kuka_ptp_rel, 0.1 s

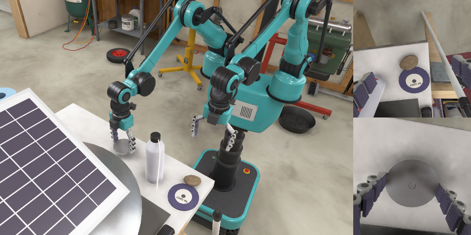R joints 14 54 127 0 90 -4, 661 -329 998, 0 0 -100, 17 99 0, 81. L joints -17 34 117 0 89 16, 600 10 1134, 2 0 -100, 2 100 0, 116. Torso joints 301. Camera 1295 179 1809, -71 -32 -63, -46 89 7

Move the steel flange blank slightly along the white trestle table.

R: PTP_REL {A1 0.23, A2 1.19, A3 0.05, A4 -0.01, A5 -0.03, A6 -0.23}
R: GRIP(71.0)
L: PTP_REL {A1 0.20, A2 1.95, A3 1.57, A4 0.10, A5 -2.09, A6 -1.36}
